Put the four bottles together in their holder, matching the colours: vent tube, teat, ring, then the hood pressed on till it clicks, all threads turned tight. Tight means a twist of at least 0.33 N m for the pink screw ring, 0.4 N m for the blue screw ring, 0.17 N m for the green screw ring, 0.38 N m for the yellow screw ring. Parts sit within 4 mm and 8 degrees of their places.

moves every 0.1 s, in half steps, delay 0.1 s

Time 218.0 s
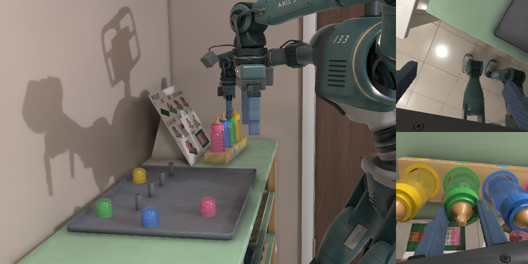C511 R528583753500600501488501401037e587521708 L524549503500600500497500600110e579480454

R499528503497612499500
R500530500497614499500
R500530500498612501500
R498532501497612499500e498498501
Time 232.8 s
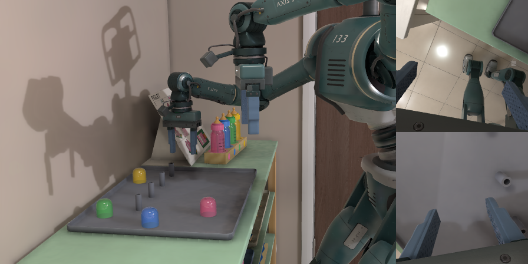C511 R484591628501600500408500538060e544553670 L524549503500600499497501600110e579480454

R464528400498494501500
R465530398498498501500
R464528402
R467526408501500502500
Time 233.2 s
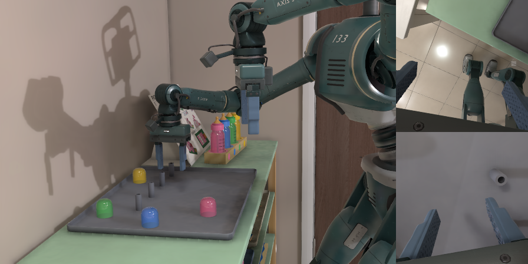C511 R477598605500600500406500534060e535554651 L524549503500600499497501600110e579480454

R470524417500496500500
R477518436500494500500
R485512461499494503500
R492506479499496503500
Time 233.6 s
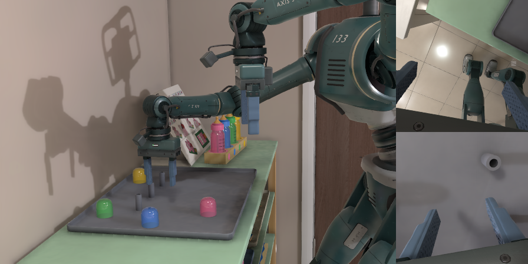C511 R471603587501600501405501532060e531550632 L524549503500600499497501600110e579480454

hold
R500500500
hold
hold
